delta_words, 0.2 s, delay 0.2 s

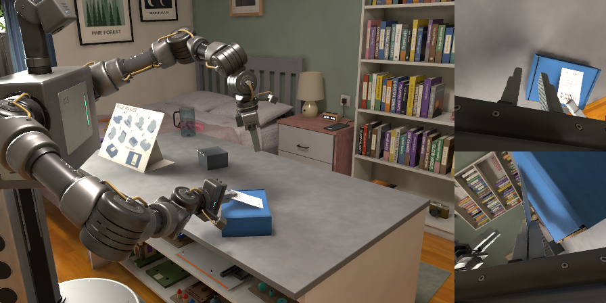R -4 500 1111, 62 23 75, -34 94 -1, 0. L 80 395 1252, 20 98 0, 1 0 -100, 26. Base. Camera 1209, -1 31 95, 100 3 0

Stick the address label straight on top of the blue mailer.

R left 6 down 16 tipaway 0 open 1 L left 9 down 41 near 75 tipleft 2 B500500500
